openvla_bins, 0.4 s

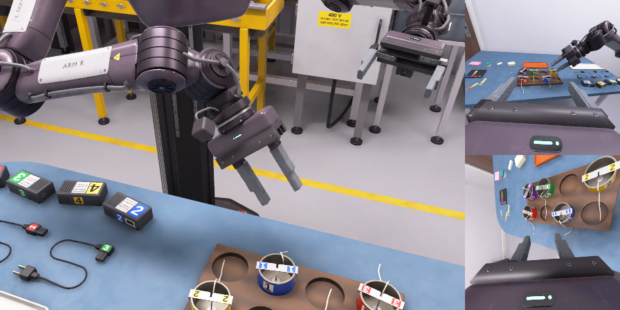R 72 54 668, 53 84 11, -77 42 48, 50. L 292 -135 767, -53 65 -54, -84 -35 41, 110. Camera 597, -1 -80 -60

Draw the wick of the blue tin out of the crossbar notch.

128 124 125 128 128 128 116 128 128 128 128 128 128 255
